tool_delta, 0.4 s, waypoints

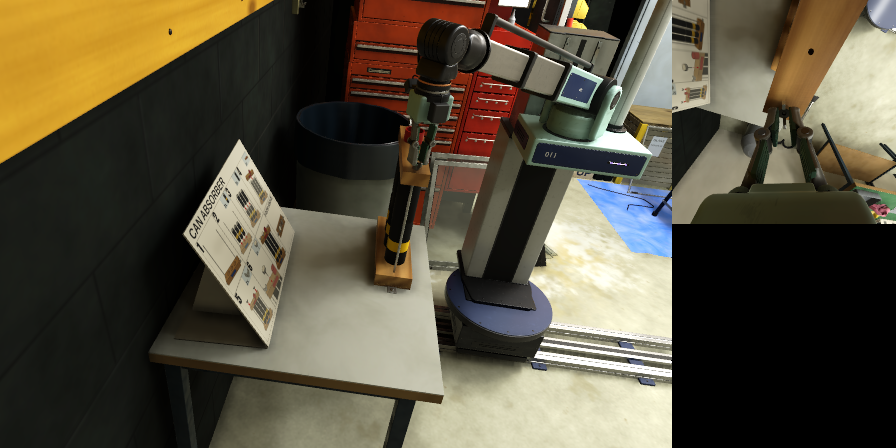R 209 385 874, 0 100 0, 95 0 31, 13. Camera 731, 5 54 84, 100 -9 0

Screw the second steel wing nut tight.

R500526489
